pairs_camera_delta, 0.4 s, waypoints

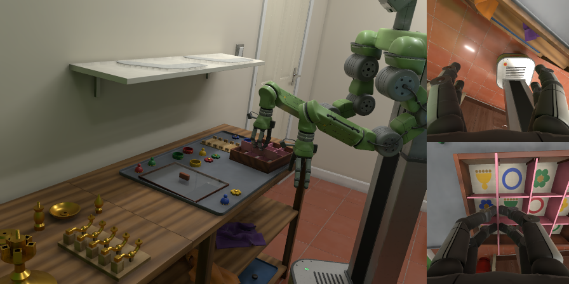R 207 21 1762, -14 93 33, 62 -18 77, 0, tips 18 -7 146, 18 7 146, -18 7 146, -18 -7 146. L 320 131 1478, -11 94 33, 4 -32 95, 126, tips 18 74 147, 18 -74 147, -18 -74 147, -18 74 147. Base. Camera 657, 11 -94 -33

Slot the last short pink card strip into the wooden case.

R: position x=-3 y=+23 z=+8 rotation rx=+0.0 ry=+0.1 rz=-0.3 thumb thumb_x=+0 thumb_y=+12 thumb_z=-6 index index_x=+0 index_y=-18 index_z=-9 middle middle_x=+0 middle_y=-18 middle_z=-9 ring ring_x=+0 ring_y=+18 ring_z=-9 | L: position x=+0 y=+0 z=+0 | base forward=+0 left=+1 turn_left=+0.0
